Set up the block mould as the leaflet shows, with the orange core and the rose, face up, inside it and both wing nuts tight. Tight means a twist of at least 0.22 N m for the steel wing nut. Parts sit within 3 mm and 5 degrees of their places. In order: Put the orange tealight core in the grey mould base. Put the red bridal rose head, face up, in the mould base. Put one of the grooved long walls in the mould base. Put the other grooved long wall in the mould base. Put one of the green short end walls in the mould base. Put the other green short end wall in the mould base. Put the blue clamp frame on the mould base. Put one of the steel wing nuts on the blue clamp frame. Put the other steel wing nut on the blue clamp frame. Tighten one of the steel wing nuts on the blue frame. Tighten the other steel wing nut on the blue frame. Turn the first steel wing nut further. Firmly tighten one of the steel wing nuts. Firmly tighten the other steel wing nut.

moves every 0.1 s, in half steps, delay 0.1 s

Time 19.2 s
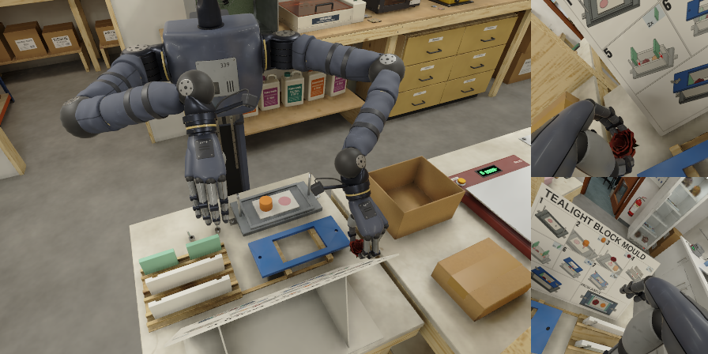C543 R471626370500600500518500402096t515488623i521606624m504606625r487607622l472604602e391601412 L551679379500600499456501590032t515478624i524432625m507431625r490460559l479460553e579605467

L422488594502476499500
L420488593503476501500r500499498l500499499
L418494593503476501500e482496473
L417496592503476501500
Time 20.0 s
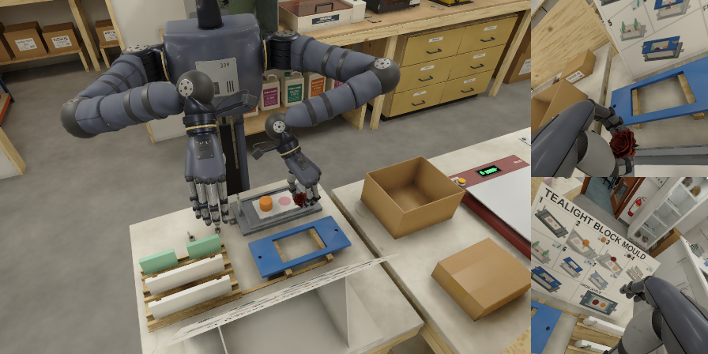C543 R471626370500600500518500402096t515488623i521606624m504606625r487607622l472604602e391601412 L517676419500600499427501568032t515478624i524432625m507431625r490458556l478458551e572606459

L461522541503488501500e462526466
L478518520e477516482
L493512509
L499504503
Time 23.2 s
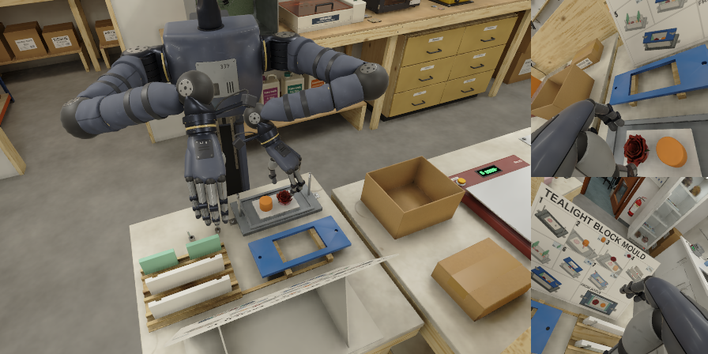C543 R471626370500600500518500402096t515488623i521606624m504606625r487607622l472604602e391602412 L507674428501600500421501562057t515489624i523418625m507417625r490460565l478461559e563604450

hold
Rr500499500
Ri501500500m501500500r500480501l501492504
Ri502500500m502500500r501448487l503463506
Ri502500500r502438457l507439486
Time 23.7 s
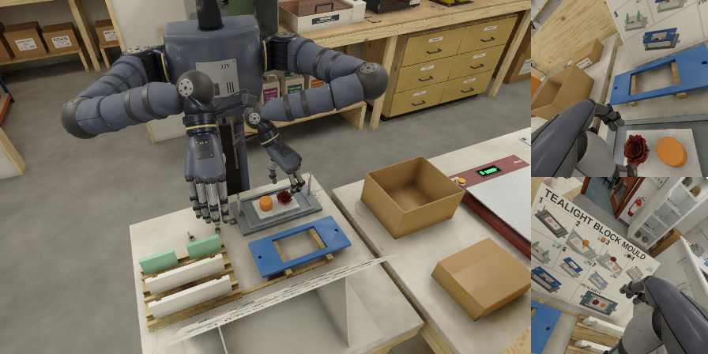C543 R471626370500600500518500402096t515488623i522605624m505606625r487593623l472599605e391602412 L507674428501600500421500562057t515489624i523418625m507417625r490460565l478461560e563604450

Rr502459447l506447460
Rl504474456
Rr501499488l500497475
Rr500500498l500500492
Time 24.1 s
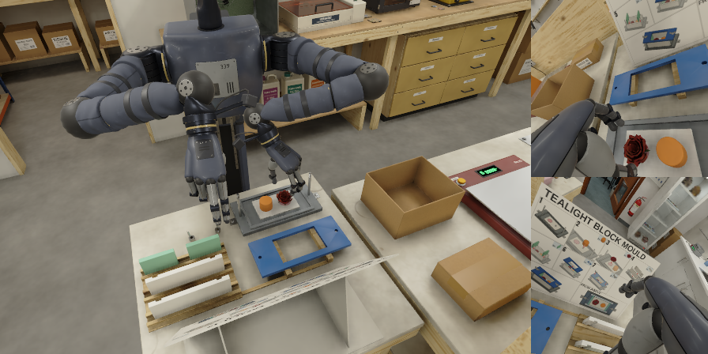C543 R471626370500600500518500402096t515488623i523606624m506606625r490540570l479538567e391602412 L507674428501600500421500562057t515489624i523418625m507417625r490460565l478461560e563604450

R497502499t500504501i500493501m500496500r500500497l501501495 L502498499
R488516497500498500500t500512501i500485501m500488500 L512484497500504500500
R473534492500494500500i501486501m500488500 L523464492500510500500
R453562485500490500500t500513500i501489500m500488500l500500499 L540438487500516500500
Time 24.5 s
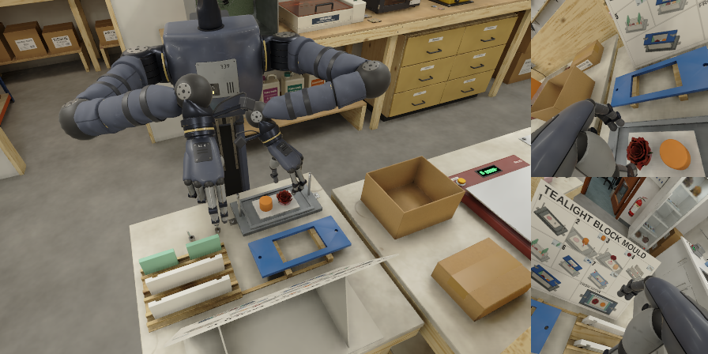C543 R469629369500600500519500402085t515496624i523594626m506598625r490540567l479539560e390602412 L509672428500600500423500563057t515489624i523418625m507417625r490460565l478461560e564603451

R438584481500486500500t500512500i500489500m500488500 L557416480500522500500
R428598478500484500500t500513500i500489500m500488500 L565404479500528500500e571444602
R425604477499484498500t500513500i500489500m500488500 L571398479500530500500
R431604479499486498500t500511500i500488500m500488500 L574396480500530500500
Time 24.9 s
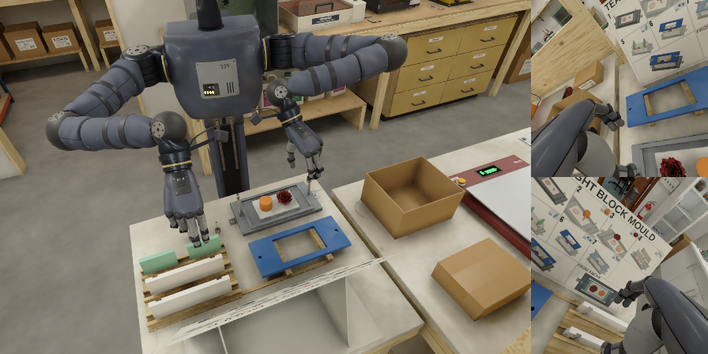C543 R456647365500600500529500404056t515511624i524580626m506583625r490540566l479539560e376612415 L521653423500600500435500576057t515489624i523418625m507417625r490460565l478461560e577592467

R440600482500488500500t500510500i500494500m500488500 L574398480500530500500
R460578487500492500500t500508500i500494500m501495500 L574406480500530500500
R476552490500496500500t500502500m501496500 L572420480500528500500
R490526496500498500500t500502500i500498500m500498500 L557444485499522498500
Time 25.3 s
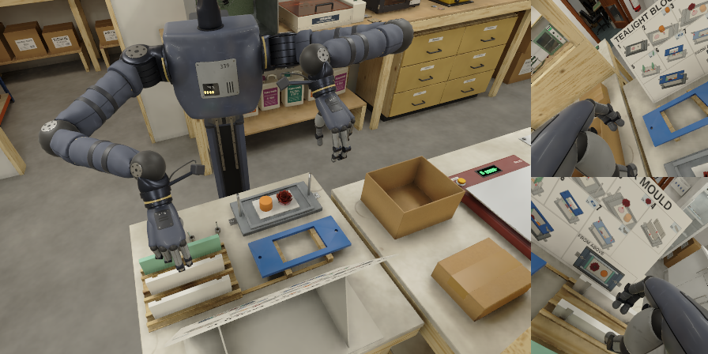C543 R444666361500600500537500407033t515523624i524570626m506572625r490540566l479539560e364622421 L537632419500600500454500589057t515489624i523418625m507417625r490460565l478461560e588590490

Rt500503499i500497499m500496499r500500499l500500499 L537468489499516498500
Rt500502500i500500499m500499500l501500500 L517486493
Ri500501500
L500500500
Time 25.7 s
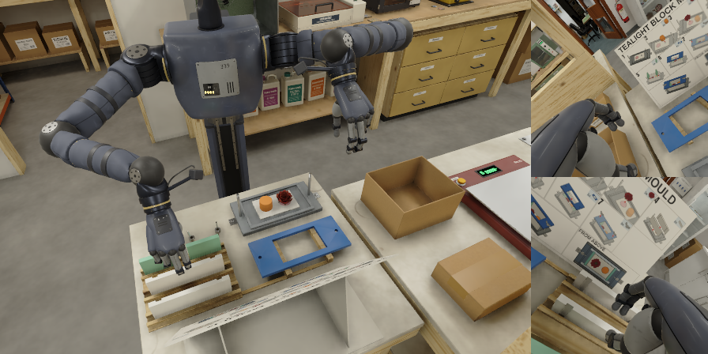C543 R444669361500600500538500407029t515525624i524568625m506569625r490540566l479539560e363623422 L544625417500600500462500593057t515489624i523418625m507417625r490460565l478461560e590591497

hold
R501502502t500504500i500496500m500496500
R501516502t500505500i500495500m500495500
R498532501i500495500m500495500
R498538501t500504500i500495500m500495500
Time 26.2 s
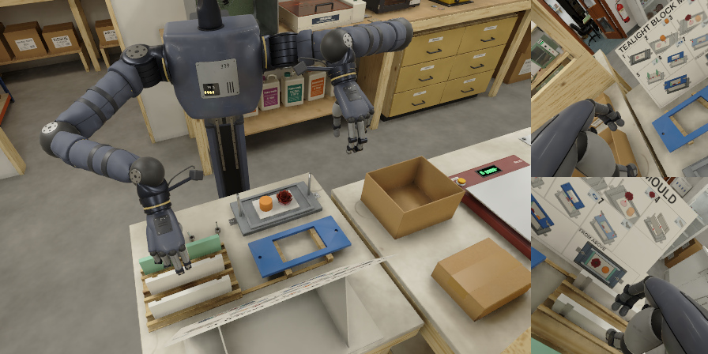C543 R444670361500600500537500407024t515527624i524566625m507566625r490540566l479539560e363624422 L544625417500600500462500593057t515489624i523418625m507417625r490460565l478461560e590591497

R500536500t500504500i500495500m500495500
R500530500t500504500i500495500m500495500
R501524502t500504500i500494500m500494500
R501514502t500504500i500494500m500494500
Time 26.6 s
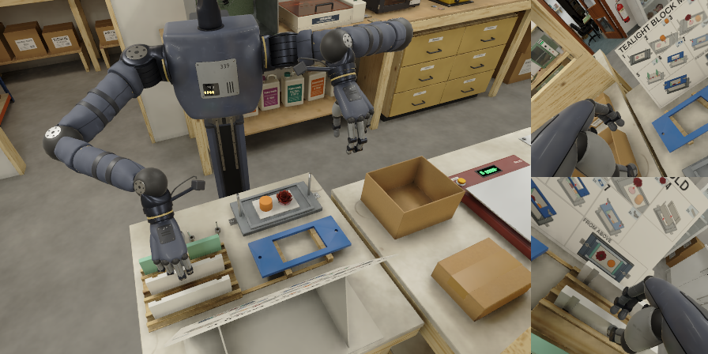C543 R444678361500600500537500407013t515532624i524560626m507560626r490540566l479539560e363627422 L544626417500600500462500593057t515489624i523418625m507417625r490460565l478461560e590591497

R500508500t499500500i500494500m500499500
R498506501t500504499i499498499m500498499
Rt501511496i499497498m499496497r500501498l500500498
Rt502517494i498495497m499493496r500500497l500500497
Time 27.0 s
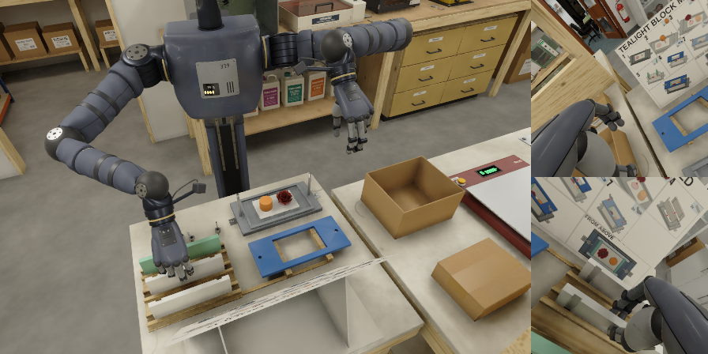C543 R444680361500600500537500407010t515532625i524556626m507557626r490540566l479539560e363628423 L544626417500600500462500593057t515489624i523418625m507417625r490460565l478461560e590591497

Rt502517494i498493497r500500497
R500498500t502515495i498492497m500492497r500500497l501500497
R500490500r500500497
R500478500r500500497l501501498
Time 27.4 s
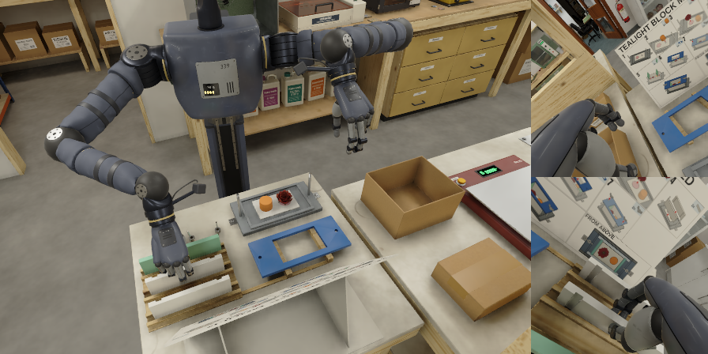C543 R443680361500600500537500407007t515535624i523557625m506557625r490540562l479539556e363628423 L544626417500600500462500593057t515489624i523418625m507417625r490460565l478461560e590591497

R506454504m499492496r500500497l500500498
R514432512503502501500
R530418524r500501498l500500498
R547418539503500503500
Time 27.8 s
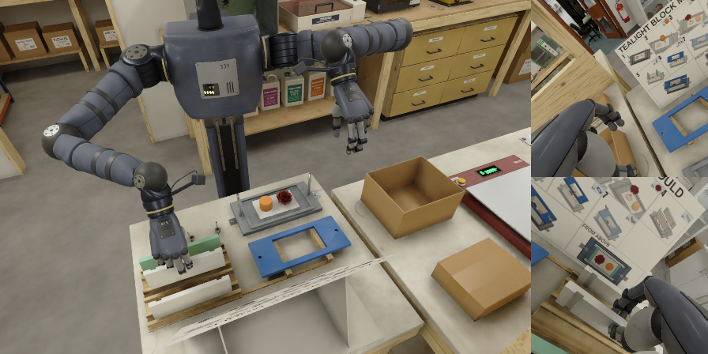C543 R445671362500600501537501407007t515535624i523557625m506556625r490540559l479539554e363624422 L544626416500600500462500593057t515489624i523418625m507417625r490460565l478461560e590591497

R564434553506498504500
R577452563506500504500t501515495r500501499l500501499
R586474570508500503500
R590490575508500503500
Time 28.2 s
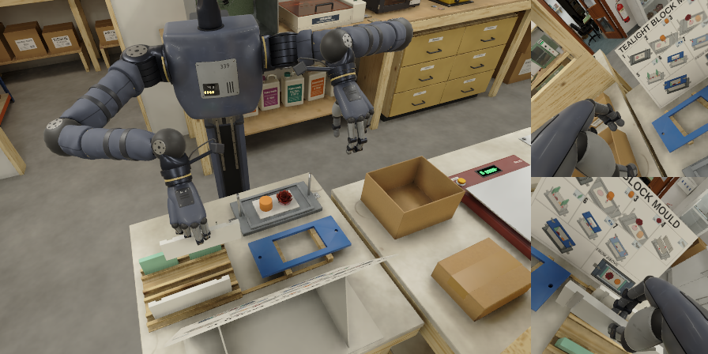C543 R458657373498600504537505407007t515535624i523557625m506556625r490541558l479540552e372618416 L544626417500600500462500593057t515489624i523418625m507417625r490460565l478461560e590591497

R590502575506500504500r499501499l500501499
R588510576506500504500e592510487
R588518576509498505500
R588526574508498503500
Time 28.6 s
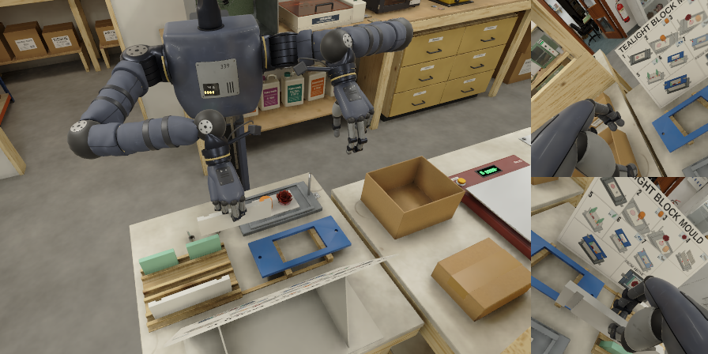C543 R477657390495599509537510408007t515535624i523557625m506556625r490542556l478541551e390618412 L544625416500600500462500593057t515489624i523418625m507417625r490460565l478461560e590591497

R587534572508500503500
R583540569508500503500
R571544559505500502500
R554544546503500501500
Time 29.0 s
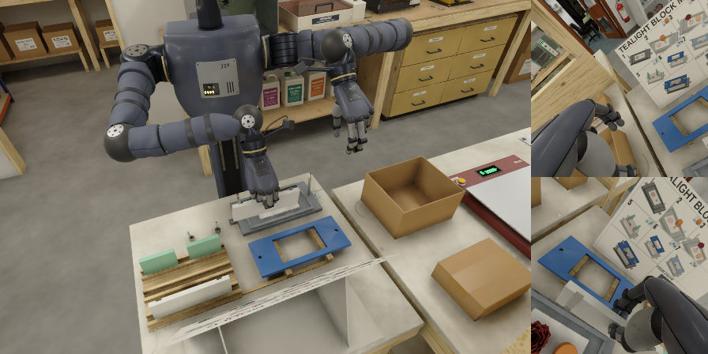C543 R496664405492598515537517409007t515535624i523557625m506556625r490542556l478542551e410621413 L544626416500600500462500593057t515489624i523418625m507417625r490460565l478461560e590591497

R532536530503500501500
R514524513
R503512503
R501502502
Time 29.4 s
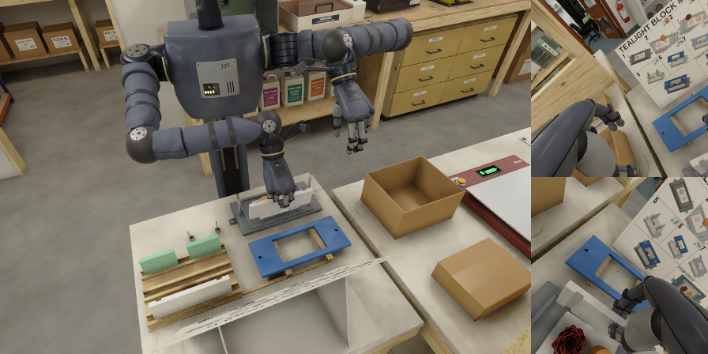C543 R505672412491598517536520409007t515535624i523557625m506556625r490542556l478542551e419625415 L544626417500600500462500593057t515489624i523418625m507417625r490460565l478461560e590591497

hold
hold
R500506500499496498500e496512502
R501516497499494498500
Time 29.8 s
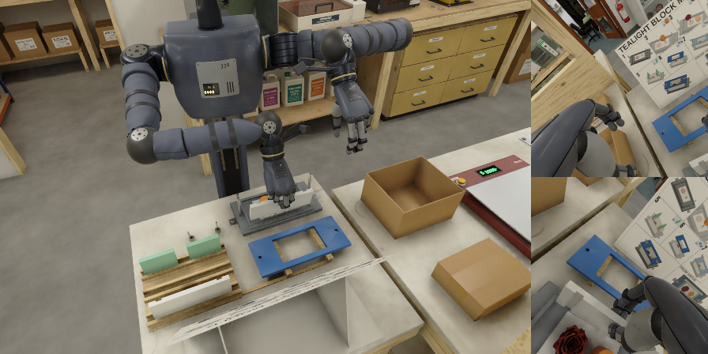C543 R505673413491598517537519409007t515535624i523557625m506556625r490542556l478542551e420625416 L544626417500600500462500593057t515489624i523418625m507417625r490460565l478461560e590591497

R500516500
R500512500
R502506499
R504502498
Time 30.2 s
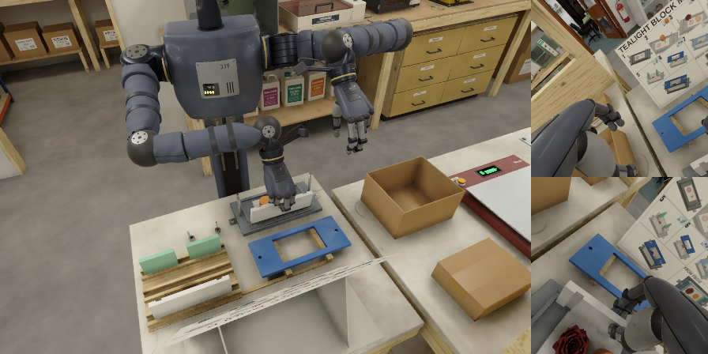C543 R505676412491598517539519410007t515535624i523557625m506556625r490542556l478542551e419628416 L544626416500600500462500593057t515489624i523418625m507417625r490460565l478461560e590591497

R506498498
R506498498497498499500
R500500504489500494500
R493504514481500491500
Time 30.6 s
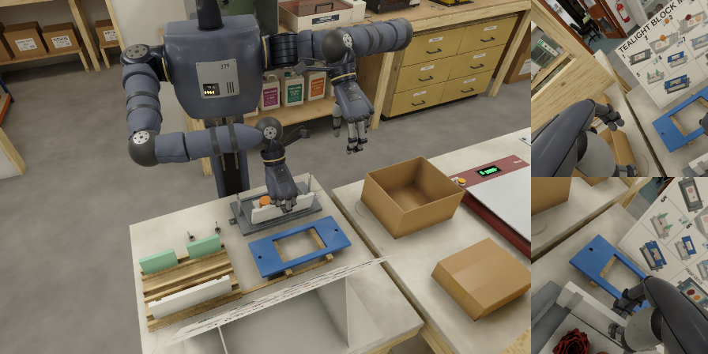C543 R506676412491598516540518410007t515535624i523557625m506556625r490542556l478542551e420627416 L544626417500600500462500593057t515489624i523418625m507417625r490460565l478461560e590591497

R488506518477500488500
R487506516480500489500
R493504509489500494500
hold
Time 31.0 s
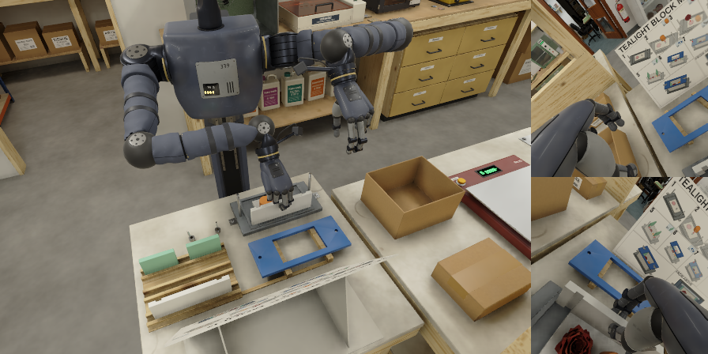C543 R505677414499600501540501408007t515535624i523557625m506556625r490542556l478542551e416629416 L544626417500600500462500593057t515489624i523418625m507417625r490460565l478461560e590591497

hold
Rt500511497i499494498m500495498r500501500
Rt500504499i500498499m500498499
R498498501t500499500i500501500m500501500r500499500
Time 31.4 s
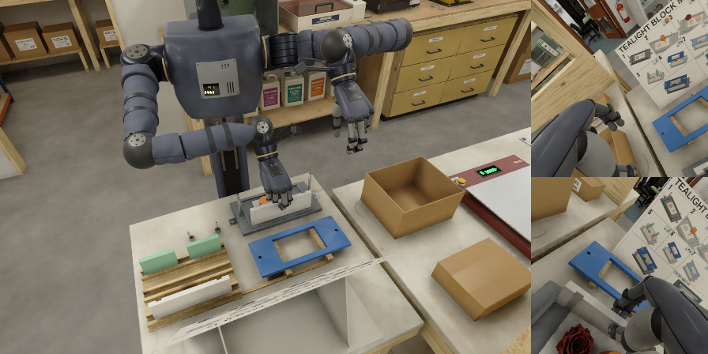C543 R504677415500600500540500408008t515534624i523557625m507556625r490542556l478542551e416629416 L544626417500600500462500593057t515489624i523418625m507417625r490460565l478461560e590591497

R498496501t500498500i500502500m500502500r500499500
R499490498t500497500i500503500m500503500
R496482495t500496500i500504500m500504500
R483470481t500491500i500510500m500511500r500500503l500499504
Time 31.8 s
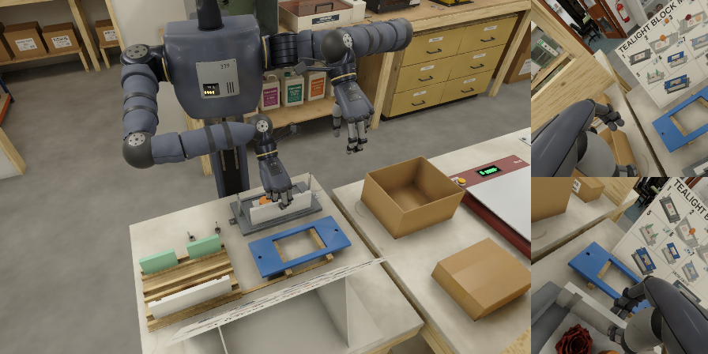C543 R504676414500600500540500409014t515531624i524560625m507559625r490542556l478541551e416628416 L544626417500600500462500593057t515489624i523418625m507417625r490460565l478461560e590591497

R469462463t500494500r500499504l500499503
R452464438r500499507l501498506
R435470419500502500500l501500503e424482489
R426478407r500500504l500500503e417488494
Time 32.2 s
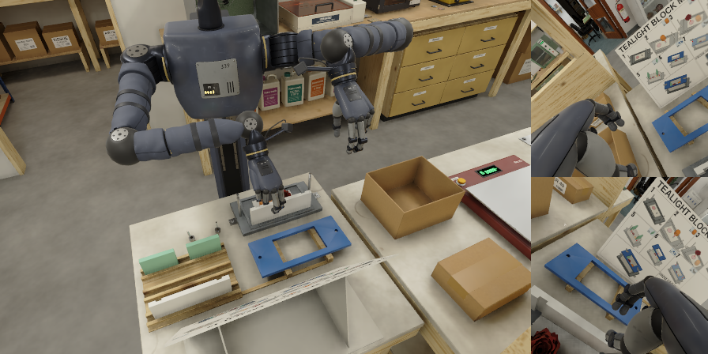C543 R496668404500600499540499408030t515525624i523569625m507569625r490540562l478540556e408624413 L544626417500600500462500593057t515489624i523418625m507417625r490460565l478461560e590591497

R425484406r500500502l500500502
R425488404r500500502l501499502
R425490404500502500500l501500501
R425494404l500500501
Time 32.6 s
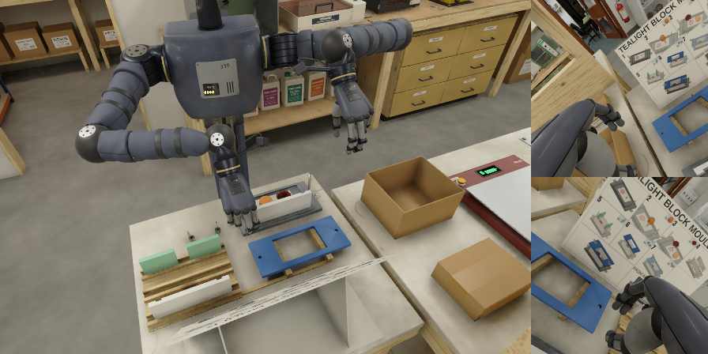C543 R480665383500600500539500408030t515524624i523569625m507570625r490540565l479539559e391621413 L544626417500600500462500593057t515489624i523418625m507417625r490460565l478461560e590591497

R425496404l500500501
R423500405500502500500
R425504404
R429508409
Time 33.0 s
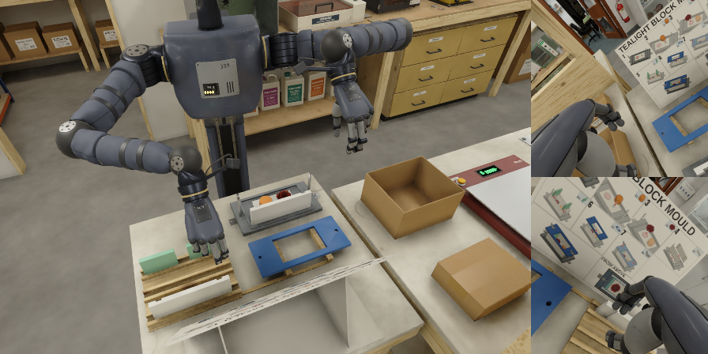C543 R463665363500600500538500408030t515524624i523569625m507570625r490540566l479539560e379618415 L544626417500600500462500593057t515489624i523418625m507417625r490460565l478461560e590591497

R436514421
R454516441
R472514464
R487508484
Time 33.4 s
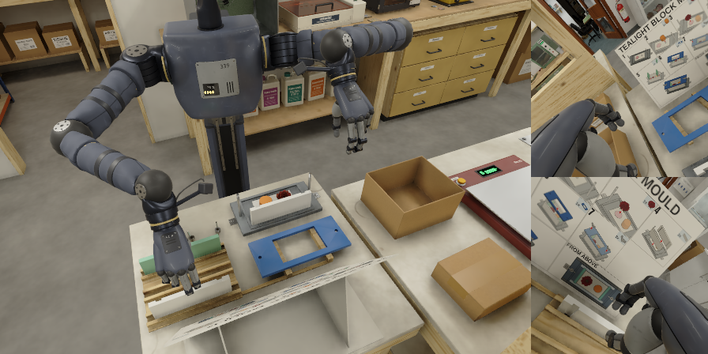C543 R451668347500600500538500408030t515524624i523569625m507570625r490540566l479539560e375619416 L544626416500600500462500593057t515489624i523418625m507417625r490460565l478461560e590591497

R496502495500502500500
hold
hold
hold
R501518502t500504500i500496500m500495500
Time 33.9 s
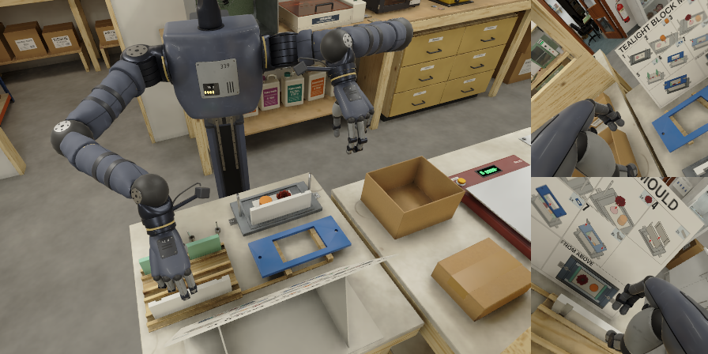C543 R450668346500600500537500407030t515524624i523569625m507570625r490540566l479539560e375619416 L544626417500600500462500593057t515489624i523418625m507417625r490460565l478461560e590591497

R499534503498502501500t500505500i500495500
R499542503i500495500m500494500
R498538501t500504500i500495500m500494500
R501532502t500504500i500495500m500494500
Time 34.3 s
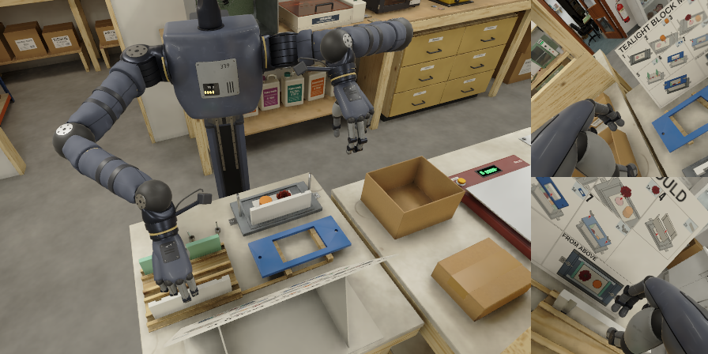C543 R450674346500600500537500407021t515529624i523565625m507565625r490540566l479539560e375622416 L544626417500600500462500593057t515489624i523418625m507417625r490460565l478461560e590591497

R500522500t500504500i500495500m500494500
R500514500t500504500i500495500m500494500
R500510500t500504500i500495500m500494500
Rt500499500i500494500m500499499
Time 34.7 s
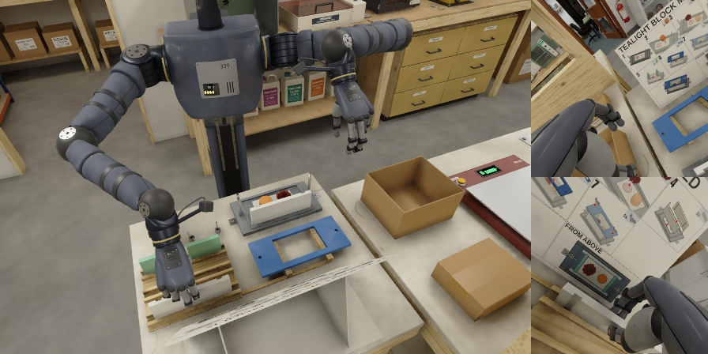C543 R450680346500600500537500407011t515533624i524559626m507558626r490540566l479539560e375624417 L544626417500600500462500593057t515489624i523418625m507417625r490460565l478461560e590591497

Rt500502500i500499500m499497499
Rt501509498i499498499m499495498r500500499l500500499
Rt501516495i499496497m499493497r500500497l500500497
R499500503t502519494i499493497m500492496l501500497
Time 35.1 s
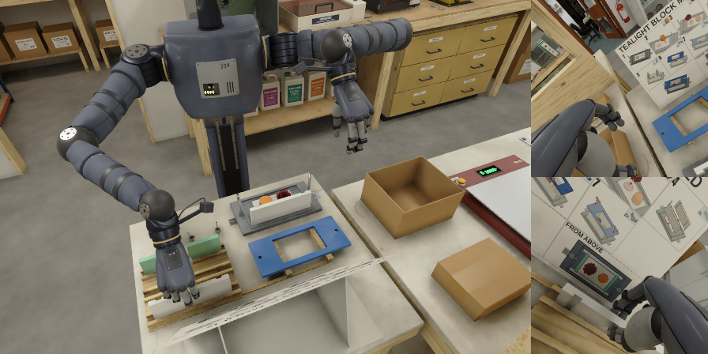C543 R450680346500600500537500407009t515532625i524556626m506556626r490540566l479539559e376624417 L544626417500600500462500593057t515489624i523418625m507417625r490460565l478461560e590591497

R499492503t502517494r500500497
R502478504500502500500m499491496r500500497l501501498
R505454513502512499500l501500498
R509438527502526499500r500500497l500500498
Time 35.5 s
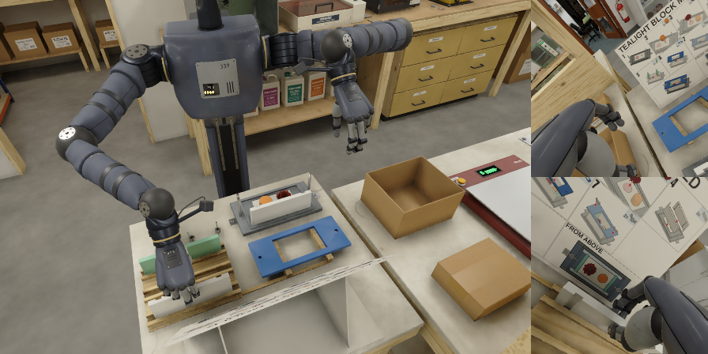C543 R450678347500600500536500407007t515534624i524556625m507556626r490540562l479540556e375624417 L544626416500600500462500593057t515489624i523418625m507417625r490460565l478461560e590591497

R515432546503542501500l500500498
R519434561503554501500i498492497r500501497l500500498
R524442568503562501500e542484487
R525452570505566502500r500501498l500501498
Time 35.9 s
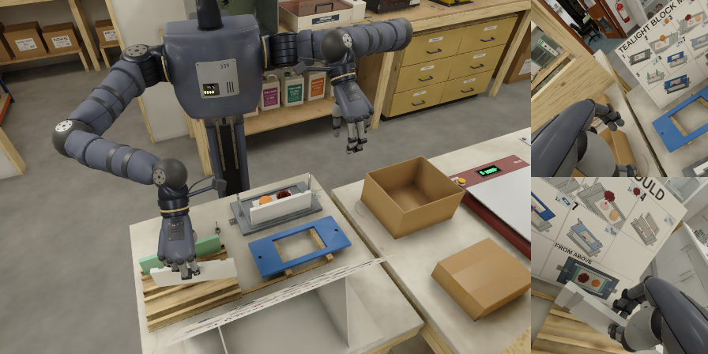C543 R453665356500600501508501400007t515534624i524556625m506556626r490540559l479540553e377618415 L544625417500600500462500593057t515489624i523418625m507417625r490460565l478461560e590591497

R526460572506568500500
R526462572506568500500e564462486
R526464572506566500500t501516495r500501499l500501499e564444488
R526466572504566500500e568438491
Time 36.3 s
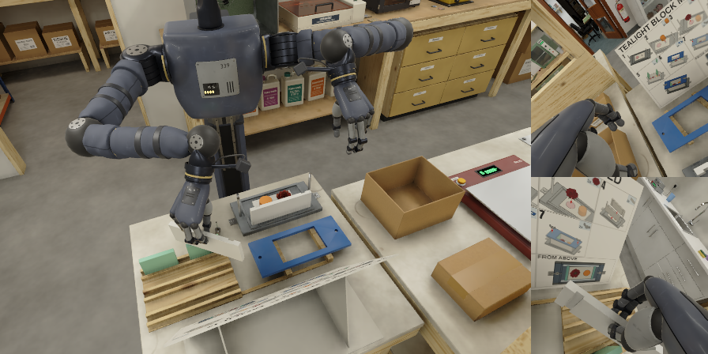C543 R458656371503600504459505409007t515534624i524556625m506556626r490541557l478541552e389614412 L544626416500600500462500593057t515489624i523418625m507417625r490460565l478461560e590591497

R527470573504566500500e566438498 Le500500500
R526472572506568498500e564428503
R525476570506568498500e560426509
R526478572506566498500e556432513
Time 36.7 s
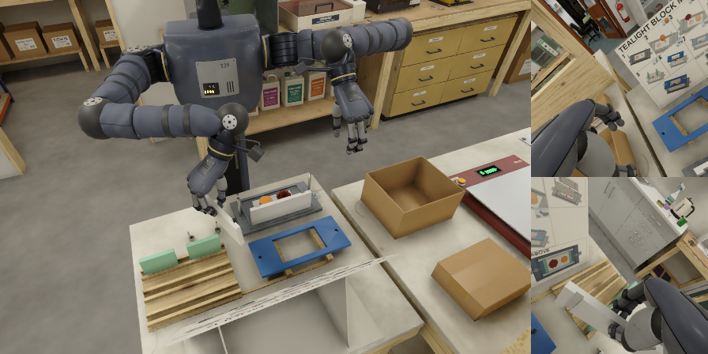C543 R464650387507600505421508440007t515534624i524556625m506556626r490542556l478542551e402600411 L544626417500600500462500593057t515489624i523418625m507417625r490460565l478461560e590591497

R529480573503566497500e552446515
R528482571503568497500e546450517
R528488571503568497500e542446521
R530490570502568495500e537440526
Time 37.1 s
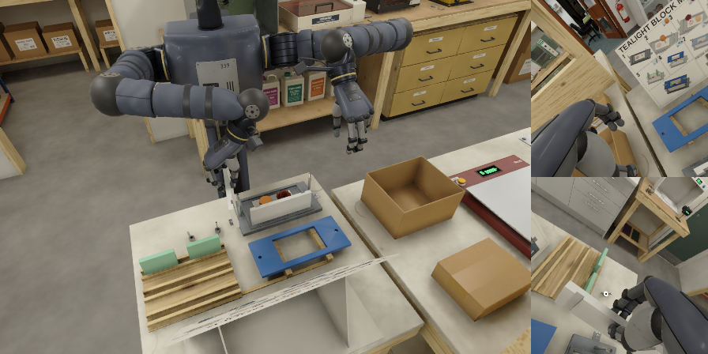C543 R470645402511599502402511485007t515534624i524556625m506556626r490542556l478542551e413587414 L544625417500600500462500593057t515489624i523418625m507417625r490460565l478461560e590591497

R532494571502566495500e531446526
R532498571502566495500e524472516
R534506570502568495500e516508502
R535514568500568496500e506540489
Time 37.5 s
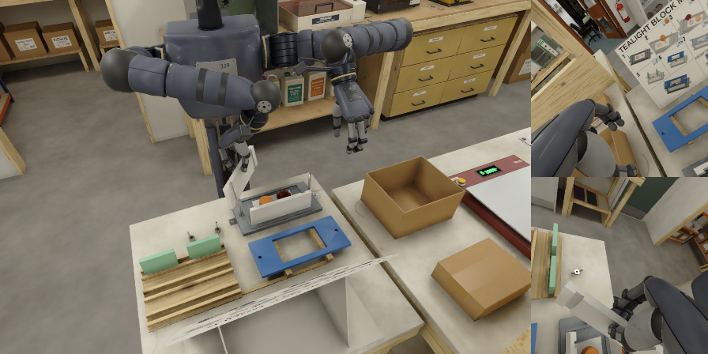C543 R477644417513599495407514534007t515534624i524556625m506556626r490542556l478542551e420577419 L544625417500600500462500593057t515489624i523418625m507417625r490460565l478461560e590591497

R537526567500568496500e505564481
R541538565500566494500e507580480
R545560559498560496500e511592485
R544576549498554496500e516594491
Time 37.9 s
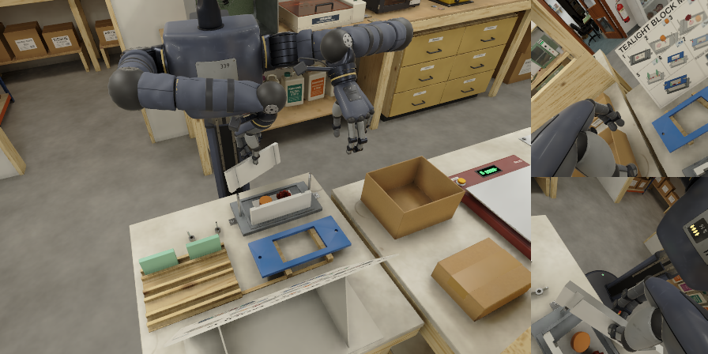C543 R485650431512598487435518574007t515534624i524556625m506556626r490542556l478542551e422589416 L544626416500600500462500593057t515489624i523418625m507417625r490460565l478461560e590591497

R540584533498540496500e516590497
R532584519501526497500e517592504
R519564509501514497500e506568504
R508538503
